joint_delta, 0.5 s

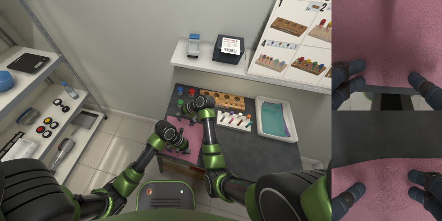R joints -5 6 105 36 -93 120, 509 -123 30, -1 -2 -100, -30 -95 2, 51, tips 0 -35 145, 12 34 147, -12 34 147. L joints -40 -4 116 36 -94 121, 324 -64 30, 0 1 -100, -30 -95 -1, 51, tips 0 35 145, 12 -34 147, -12 -34 147. Torso joints 595. Base. Head 0 57. Camera 103 0 787, 54 0 -84, 0 -100 0

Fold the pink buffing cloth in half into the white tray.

R500495478500523484501t500500500i500500500m500500500 L501493478499523482501t500500500i500500500m500500500 B500500500
